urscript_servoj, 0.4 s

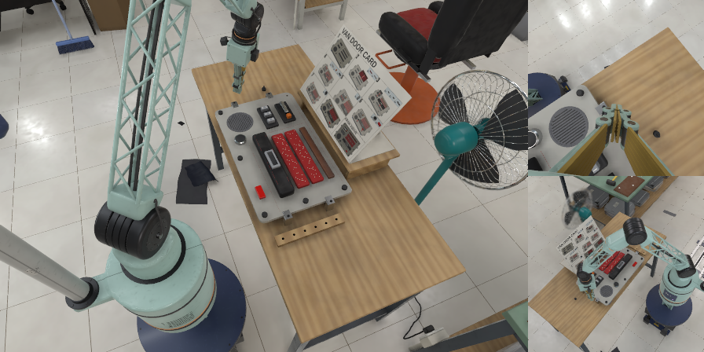R joints 43 35 104 14 43 -101, 611 -467 108, 10 13 -99, 74 -68 -2, 0. Torso joints 30. Base. Camera -444 -176 1036, 53 -21 -82, -36 -93 0
servoj([0.7524, 0.6052, 1.8206, 0.2460, 0.7494, -1.7609])
rq_move(255)
set_torso([0.030])
set_base([0.000, 0.000, 0.0000])

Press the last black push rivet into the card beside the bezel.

servoj([0.8579, 0.7422, 1.5767, 0.4429, 0.9258, -2.0006])
rq_move(254)
set_base([0.000, 0.000, -0.0001])
